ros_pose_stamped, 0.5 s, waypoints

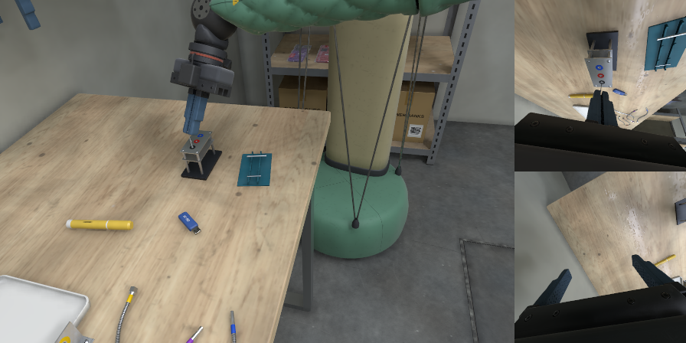R 772 -491 286, 0 0 -100, 0 100 0, 110. L 751 -123 102, 57 -7 -82, 12 99 0, 2. Camera 1193 290 480, -64 -40 -65, -46 88 -9
right_pose: {position: {x: 0.7721, y: -0.4911, z: 0.2860}, orientation: {x: 0.000, y: -1.000, z: 0.000, w: 0.001}}
right_gripper: {position: 0.1100}
left_pose: {position: {x: 0.7510, y: -0.1234, z: 0.1020}, orientation: {x: 0.059, y: 0.952, z: -0.016, w: 0.300}}
left_gripper: {position: 0.0017}

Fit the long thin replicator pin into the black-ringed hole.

right_pose: {position: {x: 0.7723, y: -0.4911, z: 0.2858}, orientation: {x: 0.000, y: -1.000, z: 0.000, w: 0.001}}
left_pose: {position: {x: 0.7512, y: -0.1225, z: 0.0900}, orientation: {x: 0.058, y: 0.951, z: -0.019, w: 0.302}}
left_gripper: {position: 0.0000}
